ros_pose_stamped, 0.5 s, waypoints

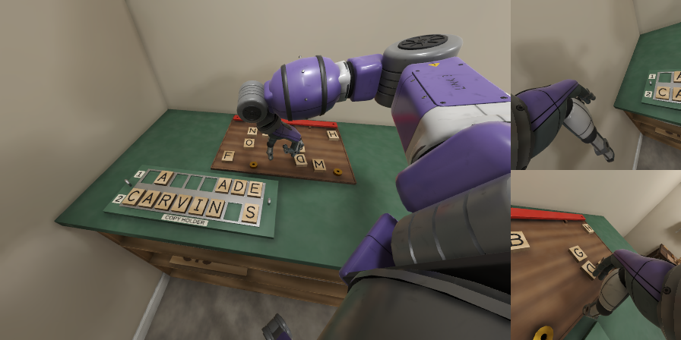R 414 -387 77, 0 1 -100, -39 -92 -1, 60, tips 15 9 124, 24 84 125, 7 84 126, -10 40 66. L 525 251 247, 0 0 -100, -100 0 0, 96, tips 15 12 123, 21 -106 124, 4 -106 125, -13 -107 122. Base. Head -40 47. Camera 151 -51 450, 52 -44 -73, -64 -76 0
right_pose: {position: {x: 0.4145, y: -0.3875, z: 0.0773}, orientation: {x: -0.980, y: 0.197, z: 0.001, w: 0.004}}
right_gripper: {position: 0.0604}
right_thumb: {thumb_x: 0.0147, thumb_y: 0.0087, thumb_z: 0.1244}
right_index: {index_x: 0.0239, index_y: 0.0839, index_z: 0.1253}
right_middle: {middle_x: 0.0067, middle_y: 0.0845, middle_z: 0.1255}
right_ring: {ring_x: -0.0098, ring_y: 0.0402, ring_z: 0.0660}
left_pose: {position: {x: 0.5251, y: 0.2510, z: 0.2471}, orientation: {x: 0.707, y: -0.707, z: -0.001, w: 0.001}}
left_gripper: {position: 0.0960}
left_thumb: {thumb_x: 0.0150, thumb_y: 0.0120, thumb_z: 0.1231}
left_index: {index_x: 0.0211, index_y: -0.1057, index_z: 0.1242}
left_middle: {middle_x: 0.0040, middle_y: -0.1062, middle_z: 0.1253}
left_ring: {ring_x: -0.0126, ring_y: -0.1069, ring_z: 0.1215}
base: {forward: 0.0000, left: 0.0000, turn_left: 0.000}
head: {pan: -0.701, tilt: 0.822}

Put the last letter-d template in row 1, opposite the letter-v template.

right_pose: {position: {x: 0.3895, y: -0.4650, z: 0.0512}, orientation: {x: -0.950, y: 0.313, z: 0.001, w: 0.000}}
right_gripper: {position: 0.0608}
right_thumb: {thumb_x: 0.0147, thumb_y: 0.0093, thumb_z: 0.1243}
right_index: {index_x: 0.0239, index_y: 0.0841, index_z: 0.1253}
right_middle: {middle_x: 0.0067, middle_y: 0.0848, middle_z: 0.1255}
right_ring: {ring_x: -0.0098, ring_y: 0.0400, ring_z: 0.0656}
left_pose: {position: {x: 0.5254, y: 0.2511, z: 0.2465}, orientation: {x: 0.707, y: -0.707, z: 0.000, w: 0.000}}
base: {forward: 0.0001, left: 0.0001, turn_left: 0.000}
